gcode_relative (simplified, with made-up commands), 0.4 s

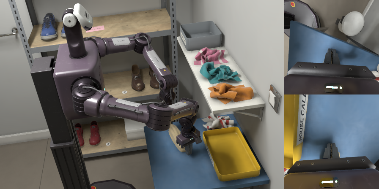R 503 -148 13, 1 0 -100, -91 -41 -1, 4. L 445 68 13, 0 0 -100, 96 30 0, 4. Base. Camera 240 -1318 1207, 4 82 -57, 99 -12 -9

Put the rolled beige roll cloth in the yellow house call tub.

T1 G91 G1 X0.4 Y0.5 Z9.5 A0.0 B0.1 C-0.5 S4.0
T2 G91 G1 X0.1 Y-0.4 Z8.8 A0.0 B0.0 C0.0 S4.1
